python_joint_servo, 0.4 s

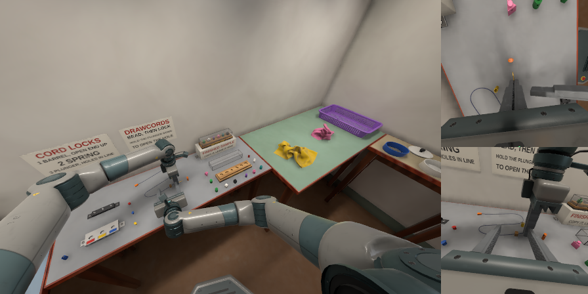R joints 39 4 -88 94 -27 -76 -98, 604 163 62, 89 23 -39, 25 -97 0, 75. L joints 66 23 -86 77 -110 80 -20, 661 129 23, 0 0 -100, -97 -26 0, 2. Torso joints 800. Base. Camera 138 -16 731, 72 -15 -67, -21 -98 0
right.servo_j([0.679, 0.065, -1.532, 1.640, -0.469, -1.324, -1.711])
right.gripper.move(0.075)
left.servo_j([1.158, 0.410, -1.501, 1.349, -1.922, 1.395, -0.349])
left.gripper.move(0.002)
torso.move(0.800)
base.move(0.000, 0.000, 0.000)

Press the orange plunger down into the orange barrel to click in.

right.servo_j([0.681, 0.170, -1.535, 1.695, -0.528, -1.275, -1.670])
left.servo_j([1.166, 0.370, -1.500, 1.315, -1.918, 1.400, -0.352])
left.gripper.move(0.000)
